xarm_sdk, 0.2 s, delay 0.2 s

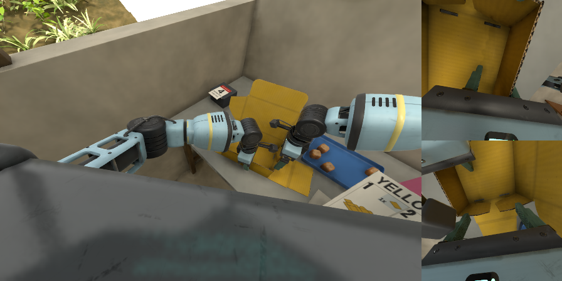R 438 -222 90, 2 -1 -100, 94 -35 2, 100. L 421 -110 16, -6 -21 -98, -94 35 -2, 41. Base. Camera 130 13 588, 56 9 -83, 16 -99 0
right.set_servo_cartesian([437.9, -222.4, 90.1, 178.8, 0.1, 69.7])
right.set_gripper_position(770)
left.set_servo_cartesian([421.5, -110.1, 16.0, -179.0, -12.5, -110.6])
left.set_gripper_position(313)
base.move(0.0, 0.0, 0.0)

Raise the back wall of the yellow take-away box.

right.set_servo_cartesian([438.7, -219.1, 79.2, 180.4, 0.3, 69.7])
right.set_gripper_position(600)
left.set_servo_cartesian([422.7, -98.1, 61.5, -180.0, -11.2, -110.3])
left.set_gripper_position(309)
base.move(0.1, 0.0, 0.0)
